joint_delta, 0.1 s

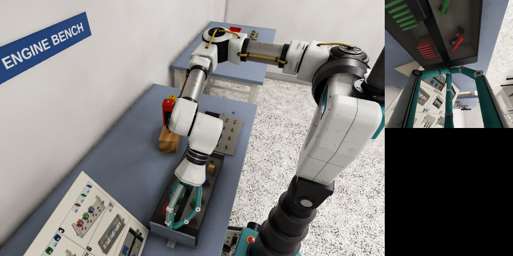R joints 91 6 -102 108 -109 49 148, 331 277 84, 8 54 -84, -79 55 28, 2, tips 0 -6 199, 5 4 199, -8 5 199. Torso joints 390. Base. Camera 148 557 741, 32 -68 -66, -90 -43 2

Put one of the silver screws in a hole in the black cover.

R498500499497500499497498t500505498i491497497m508496497 B500500500
